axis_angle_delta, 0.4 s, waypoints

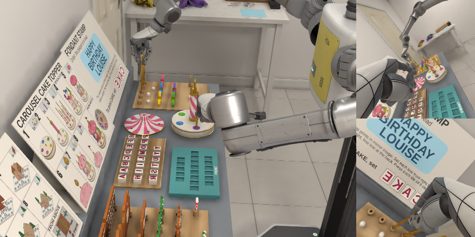R 741 -308 1053, 0 0 -100, 100 5 0, 0, tips 17 40 134, 18 58 135, 7 47 72, -11 44 64. L 489 300 1138, 9 -33 -94, -25 91 -34, 0, tips 27 -85 102, 31 -119 131, 5 -44 70, -10 -41 63. Base. Camera 560 1314 1768, 1 -86 -51, -100 -3 3

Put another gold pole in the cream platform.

right position: -0.1 0.1 4.7; thumb: 0.1 1.2 -0.4; index: 0.2 -1.2 -0.4; middle: 0.0 0.1 -0.4; ring: 0.0 0.1 -0.3
left position: 0.0 0.0 0.0; thumb: 0.0 0.0 0.0; middle: 0.0 0.0 -0.1; ring: 0.0 0.0 0.0
base: 0.0 0.0 0.0
